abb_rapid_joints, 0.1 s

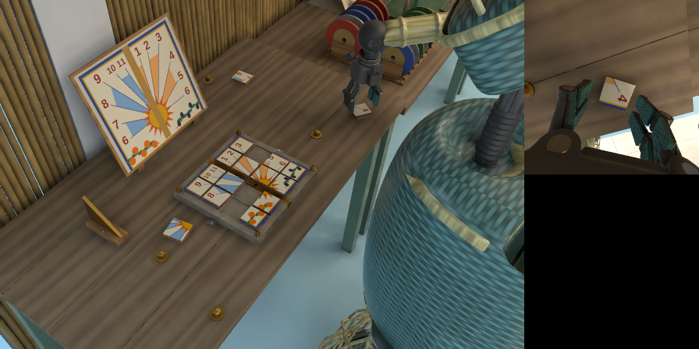R joints 105 80 65 125 -94 -80 69, 556 -423 55, 0 0 -100, -41 -91 0, 71. Torso joints 656. Base. Camera -109 682 1095, 47 -48 -74, -71 -71 0
MoveAbsJ [104.8,80.0,65.3,124.7,-93.5,-80.2,68.9], vmax, fine, tool0;
g_MoveTo 71.4;
Set_torso [655.7];
Set_base [0.0,0.0,0.0];

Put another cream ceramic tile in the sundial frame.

MoveAbsJ [104.2,80.5,64.4,124.0,-94.9,-79.0,69.1], vmax, fine, tool0;
